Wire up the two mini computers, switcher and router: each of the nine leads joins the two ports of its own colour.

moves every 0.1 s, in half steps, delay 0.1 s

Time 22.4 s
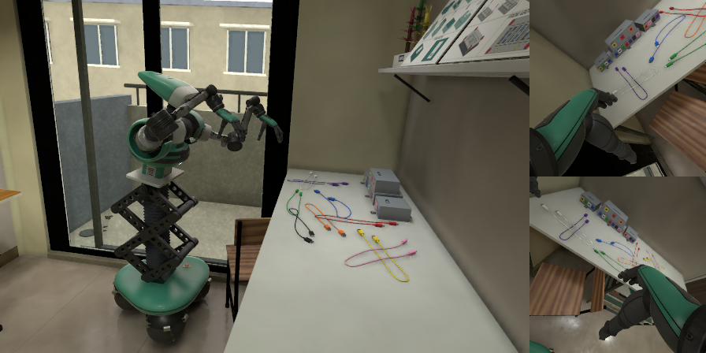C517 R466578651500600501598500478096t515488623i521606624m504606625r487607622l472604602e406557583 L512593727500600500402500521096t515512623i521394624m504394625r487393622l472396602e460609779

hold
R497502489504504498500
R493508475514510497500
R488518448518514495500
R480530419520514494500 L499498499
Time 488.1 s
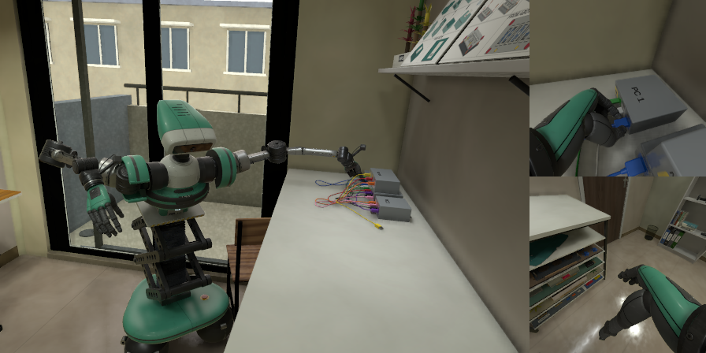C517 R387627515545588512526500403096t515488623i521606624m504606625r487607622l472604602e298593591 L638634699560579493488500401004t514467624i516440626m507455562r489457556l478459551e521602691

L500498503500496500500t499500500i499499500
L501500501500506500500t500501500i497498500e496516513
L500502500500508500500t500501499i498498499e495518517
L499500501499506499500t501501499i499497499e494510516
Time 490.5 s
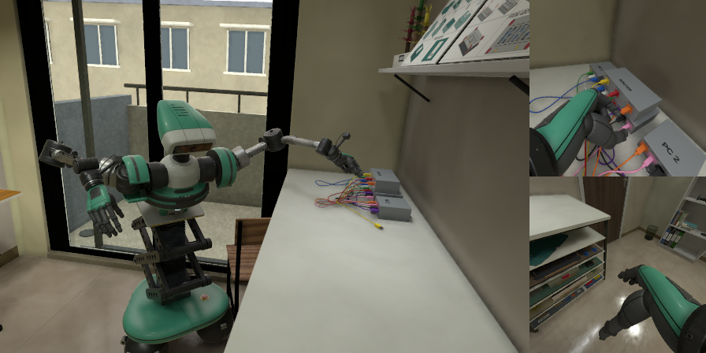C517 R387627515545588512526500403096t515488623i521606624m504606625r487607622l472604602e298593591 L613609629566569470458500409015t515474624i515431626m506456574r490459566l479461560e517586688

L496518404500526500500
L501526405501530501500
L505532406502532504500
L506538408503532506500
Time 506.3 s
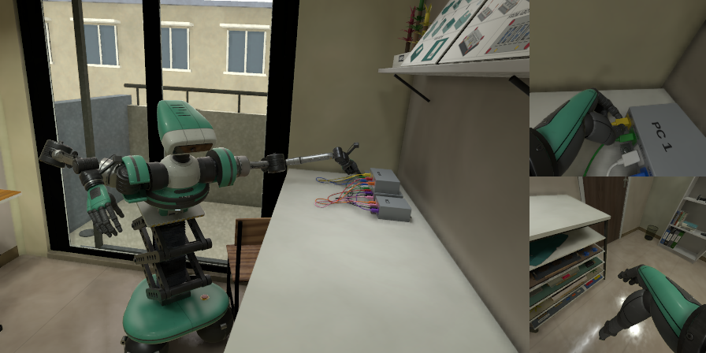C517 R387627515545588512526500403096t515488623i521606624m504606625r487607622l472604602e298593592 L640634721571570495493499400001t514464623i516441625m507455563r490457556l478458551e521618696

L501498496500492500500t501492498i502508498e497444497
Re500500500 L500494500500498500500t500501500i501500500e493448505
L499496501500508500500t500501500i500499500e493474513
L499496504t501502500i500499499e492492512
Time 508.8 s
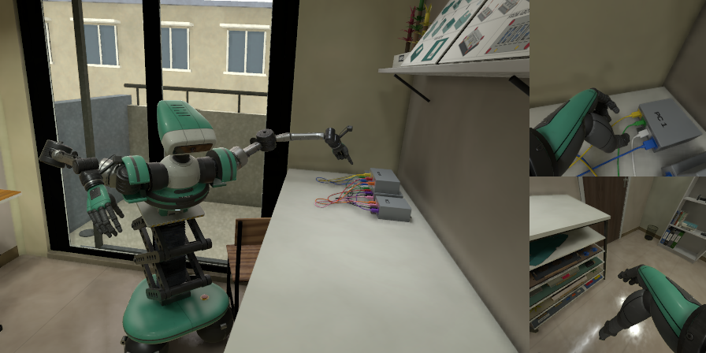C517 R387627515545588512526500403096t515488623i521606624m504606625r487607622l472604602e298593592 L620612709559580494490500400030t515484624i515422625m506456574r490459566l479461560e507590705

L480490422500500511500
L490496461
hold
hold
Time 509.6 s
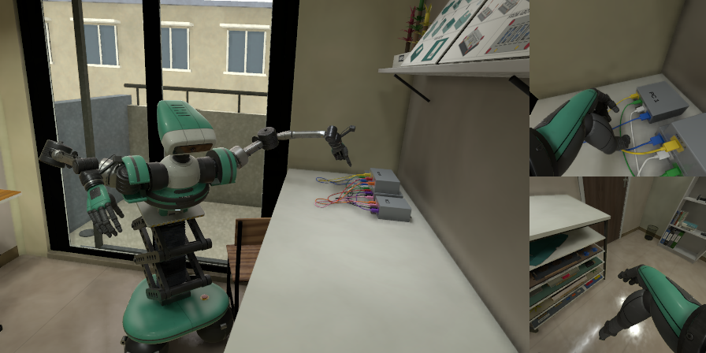C517 R387627515545588512526500403096t515488623i521606624m504606625r487607622l472604602e298593592 L615611693553585495490500400032t515486624i515421625m506456574r490459566l479461560e509587701

hold
hold
hold
hold
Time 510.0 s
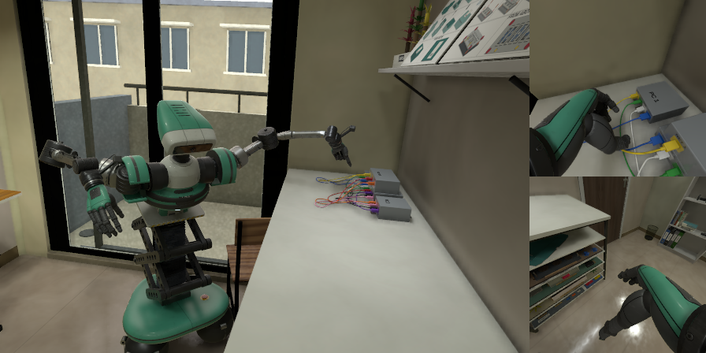C517 R387627515545588512526500403096t515488623i521606624m504606625r487607622l472604602e298593591 L615611693553585495490500400032t515486624i515421625m506456574r490459566l479461560e509587701

hold
hold
hold
hold
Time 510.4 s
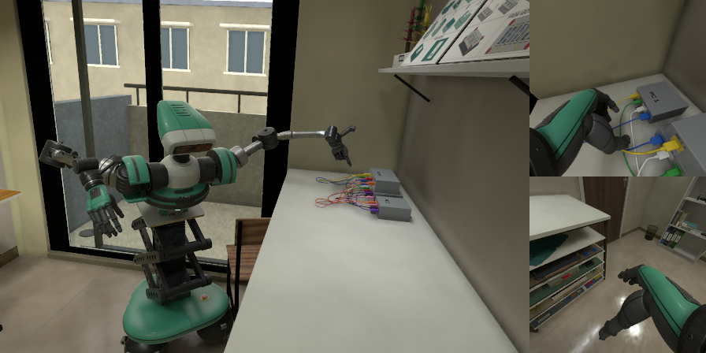C517 R387627515545588512526500403096t515488623i521606624m504606625r487607622l472604602e298593591 L615611693553585495490500400032t515486624i515421625m506456574r490459566l479461560e509587701

done
